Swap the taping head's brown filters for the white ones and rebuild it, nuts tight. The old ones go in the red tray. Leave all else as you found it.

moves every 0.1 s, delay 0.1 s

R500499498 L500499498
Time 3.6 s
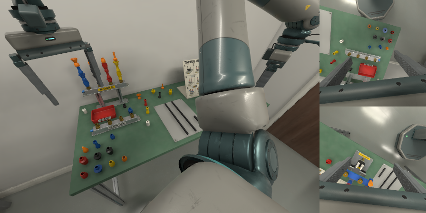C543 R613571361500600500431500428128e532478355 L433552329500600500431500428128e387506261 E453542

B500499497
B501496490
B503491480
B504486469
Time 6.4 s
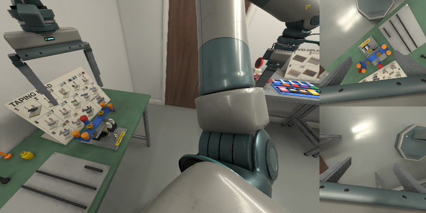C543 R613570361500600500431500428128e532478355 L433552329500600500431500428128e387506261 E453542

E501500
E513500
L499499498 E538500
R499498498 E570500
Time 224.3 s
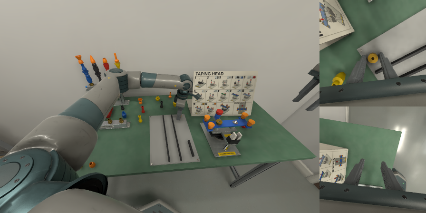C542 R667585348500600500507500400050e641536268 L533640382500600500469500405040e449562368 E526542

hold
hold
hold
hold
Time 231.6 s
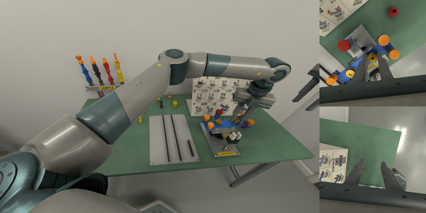C542 R666585348500600500507500400050e641536268 L595606343500600500585500447027e510537347 E526542

L498500501500569499500
L498500501500570499500
L498500501500570499500
L498500501500570500500
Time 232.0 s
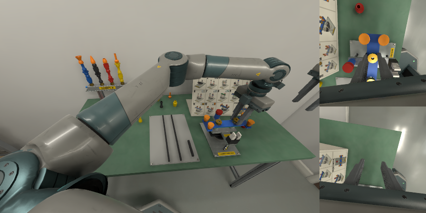C542 R666585348500600500507500400050e641536269 L595606343500600500517500401027e510539347 E526542

L498500501500570500500
L498500500500569500500
L499500500500569500500
L499500500500569500500
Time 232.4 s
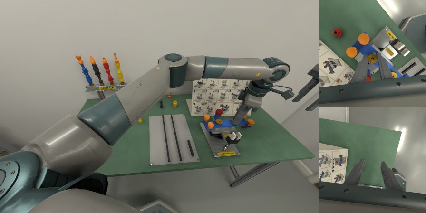C542 R666585348500600500507500400050e640536268 L595606343500600500438500422027e509541347 E526542

L499500500500570500500
L499500500500570500500
L499500500500570500500
L499500500500570500500
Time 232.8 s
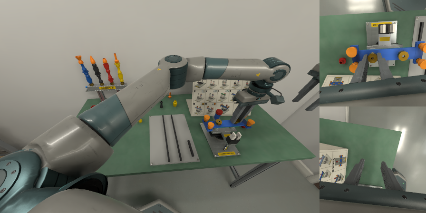C542 R666585348500600500507500400050e641536268 L596606343500600500400500494027e510542347 E526542

L498500499500570499500
L498500499500569499500
L498500499500569500500
L498500499500569500500
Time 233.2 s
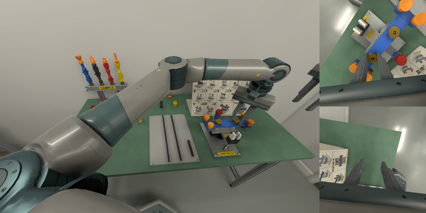C542 R666585348500600500507500400050e640536268 L596606343500600500429500571027e510543347 E526542

L498500499500553500500
L498500500500530500510
L498500500500511500500
hold
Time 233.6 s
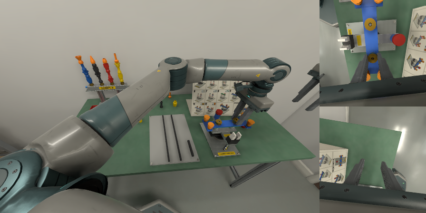C542 R666585348500600500507500400050e640536268 L596607343500600500488500599027e510543347 E526542

hold
L499499499500499500500
L499498498500483500500
L498498499500460500500
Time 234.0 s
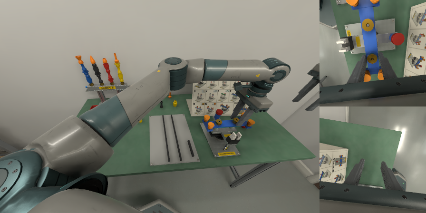C542 R666585348500600500507500400050e641536268 L596607343500600500490500600037e510544347 E526542

L498498499500440500500
L498499500500432500500
L498499499500430500500
L498499499500430500500
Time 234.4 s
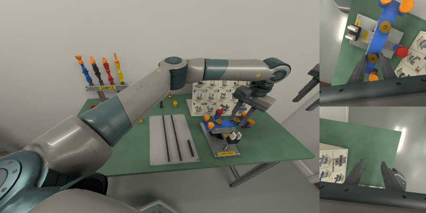C542 R666585348500600500507500400050e641536268 L596607343500600500436500577037e510543347 E526542

L498498499500430500500
L498498499500430499500
L498498499500430499500
L498499499500429500500
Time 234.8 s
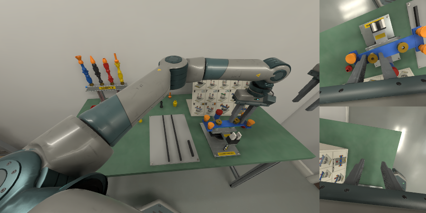C542 R666585348500600500507500400050e641536268 L596607343500600500400500503037e510542347 E526542

L498499500500429500500
L498499499500430500500
L498499499500430500500
L498499499500430500500
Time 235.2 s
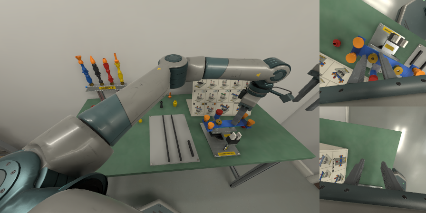C542 R666585348500600500507500400050e641536268 L595607343500600500432500427037e510541347 E526542

L499499500500430500500
L499499500500430499500
L499499499500430499500
L498499499500429500500
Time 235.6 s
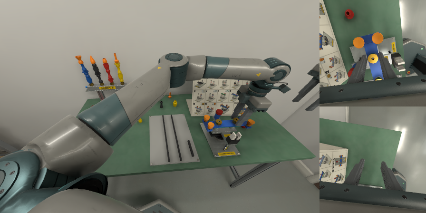C542 R666585348500600500507500400050e641536268 L596607343500600500510500400037e510540347 E526542

L498498499500429500500
L498498499500430500500
L499499499500430500500
L498499500500430500500e503494497
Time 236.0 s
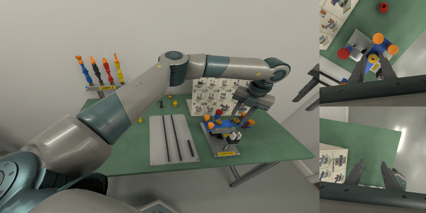C542 R666585348500600500507500400050e641536268 L595606343500600500582500442037e510538347 E526542

L498499500500430500500
L498498500500430500500
L498499499500430500500
L499499499500429500500
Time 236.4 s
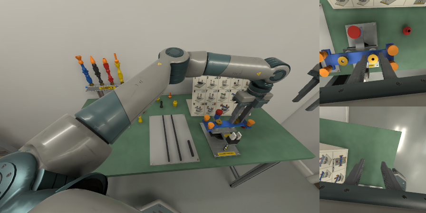C542 R666585348500600500507500400050e641536268 L595607343500600500597500523037e510536346 E526542

L499499499500429500500
L499499499500440500487
L498499499500463500500
L498499500500484500500
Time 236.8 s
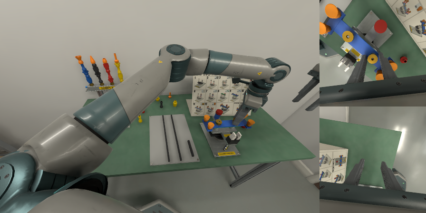C542 R666585348500600500507500400050e641536268 L596607343500600500549500587029e510533346 E526542

L498499500
L498499500500500500494
hold
hold
L498499500500523500500
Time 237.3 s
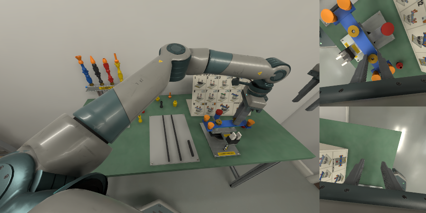C542 R666585348500600500507500400050e641536268 L596607343500600500536500593028e510533346 E526542

L498499500500547500500
L498499500500565500500
L498499500500569500500
L498499499500570500500
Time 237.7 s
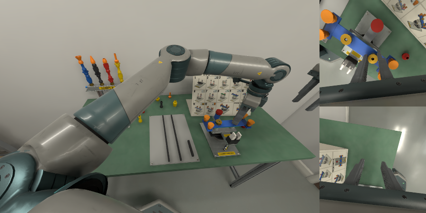C542 R666585348500600500507500400050e641536268 L595607343500600500572500569027e510534346 E526542

L498499499500570500500
L498499499500571500500
L498499499500571500500
L498499499500570500500
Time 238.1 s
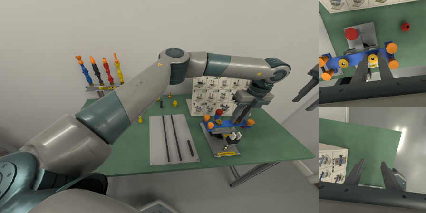C542 R666585348500600500507500400050e640536268 L595607343500600500600500491027e510537346 E526542

L498499499500570500500
L498499499500570500500
L498499499500571500500
L498499500500570500500
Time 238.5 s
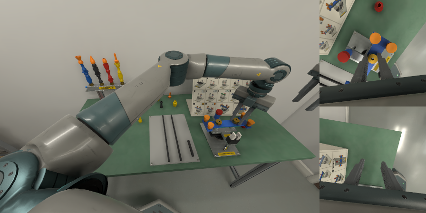C542 R666585348500600500507500400050e640536268 L596607343500600500559500419027e510538347 E526542

L497499500500570500500
L497499500500570500500
L497499500500571500500
L497499500500571500500
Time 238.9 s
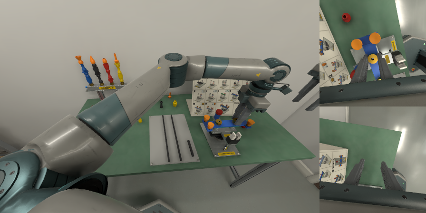C542 R666585348500600500507500400050e640536268 L596607343500600500478500402027e510540347 E526542

L498499500500570500500
L498499500500570500500
L498499500500570500500
L498499500500571500500
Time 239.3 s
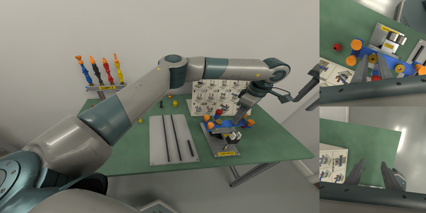C542 R666585348500600500507500400050e640536268 L595607343500600500412500452027e510542347 E526542

L498499500500570500500
L498499500500570500500
L498499500500570500500
L498499500500571500500
